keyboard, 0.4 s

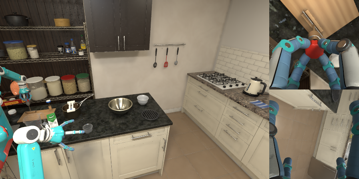R -321 543 549, 46 61 64, 87 -45 -19, 126, tips 0 -73 123, 72 0 123, 0 72 123, -72 0 123. L -1062 719 1196, 1 100 -9, 39 -8 -92, 23, tips 0 18 123, 17 0 123, 0 -18 123, -19 0 123. Base. Camera 886, 1 44 90, 100 -1 0

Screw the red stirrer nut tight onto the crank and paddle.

L> d1 w1 q39 j3 z7 thumb 0 13 4 index 17 0 6 middle 0 -17 6 ring -16 0 6
